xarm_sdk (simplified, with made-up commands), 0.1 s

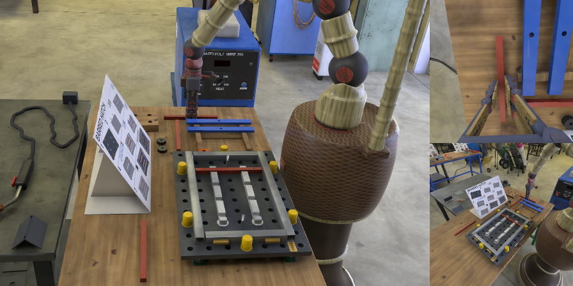R 514 -311 24, 0 0 -100, 0 100 0, 16. Base. Camera 695 1383 933, -14 -84 -52, -99 12 7
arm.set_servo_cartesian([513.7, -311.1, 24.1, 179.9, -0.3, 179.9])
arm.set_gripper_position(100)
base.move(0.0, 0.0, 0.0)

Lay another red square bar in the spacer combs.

arm.set_servo_cartesian([514.2, -311.5, 30.0, 179.8, -0.3, 179.9])
arm.set_gripper_position(0)
base.move(-0.1, 0.0, 0.0)
